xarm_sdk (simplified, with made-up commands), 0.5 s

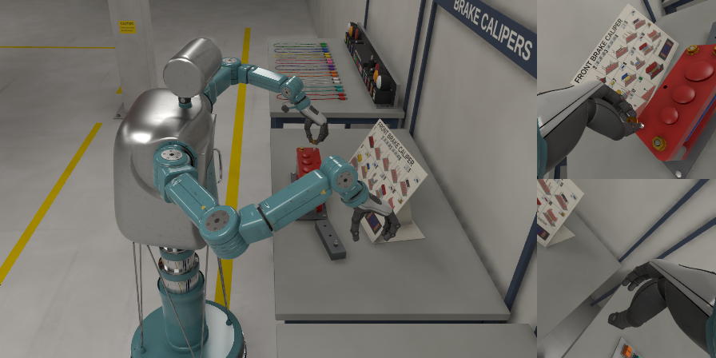R 578 -392 318, 0 0 -100, 98 17 0, 59, tips 15 10 125, 24 84 125, 6 84 125. L 496 348 194, 0 0 -100, -96 28 0, 9, tips 15 -32 124, 24 -55 126, 6 -59 125. Base. Camera 332 -1353 1074, -1 85 -53, 100 2 1
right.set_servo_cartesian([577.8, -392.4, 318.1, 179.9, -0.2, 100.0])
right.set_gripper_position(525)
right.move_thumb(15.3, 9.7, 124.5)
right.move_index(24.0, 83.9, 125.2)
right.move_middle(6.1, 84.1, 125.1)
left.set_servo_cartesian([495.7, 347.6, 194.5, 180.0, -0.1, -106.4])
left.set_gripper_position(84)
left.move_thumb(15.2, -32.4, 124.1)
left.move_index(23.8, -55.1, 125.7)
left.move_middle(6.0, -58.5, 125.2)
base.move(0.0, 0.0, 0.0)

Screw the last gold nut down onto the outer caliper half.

right.set_servo_cartesian([577.7, -392.7, 318.2, 179.9, -0.2, 100.0])
right.set_gripper_position(520)
right.move_thumb(15.3, 10.4, 124.7)
right.move_index(24.0, 83.7, 125.2)
right.move_middle(6.6, 84.1, 125.1)
left.set_servo_cartesian([495.4, 347.2, 185.8, 180.0, 0.1, -106.4])
left.set_gripper_position(0)
left.move_thumb(15.2, -44.4, 120.1)
left.move_index(22.8, -49.1, 123.7)
left.move_middle(5.8, -51.8, 122.2)
